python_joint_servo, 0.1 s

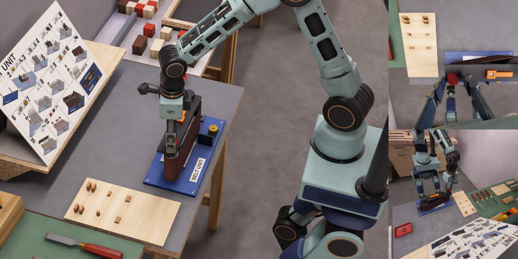R joints 14 28 34 108 -21 50 -165, 479 107 168, 0 0 -100, 26 -97 0, 47. Torso joints 404. Base. Camera 96 1234 1400, 19 -68 -71, -95 -30 3
arm.servo_j([0.241, 0.496, 0.595, 1.885, -0.360, 0.870, -2.872])
arm.gripper.move(0.047)
torso.move(0.404)
base.move(0.000, 0.000, 0.000)

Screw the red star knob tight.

arm.servo_j([0.391, 0.558, 0.794, 1.889, -0.503, 0.906, -3.011])
